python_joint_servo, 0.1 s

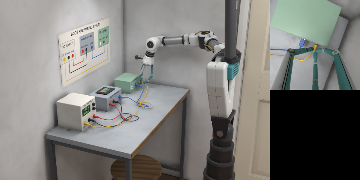R joints 100 60 -108 60 -81 66 -84, 689 -499 45, 26 0 -97, -13 -99 -4, 5, tips 0 -12 199, 3 6 198, -6 6 197. Torso joints 302. Base. Camera -356 1669 914, 42 -83 -36, -89 -45 -1
arm.servo_j([1.748, 1.049, -1.878, 1.045, -1.412, 1.149, -1.467])
arm.gripper.move(0.005)
arm.move_thumb(0.000, -0.012, 0.199)
arm.move_index(0.003, 0.006, 0.198)
arm.move_middle(-0.006, 0.006, 0.197)
torso.move(0.302)
base.move(0.000, 0.000, 0.000)

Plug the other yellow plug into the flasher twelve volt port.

arm.servo_j([1.742, 1.058, -1.870, 1.057, -1.413, 1.112, -1.464])
arm.gripper.move(0.012)
arm.move_thumb(0.000, 0.007, 0.192)
arm.move_index(-0.013, -0.008, 0.189)
arm.move_middle(0.013, -0.008, 0.187)
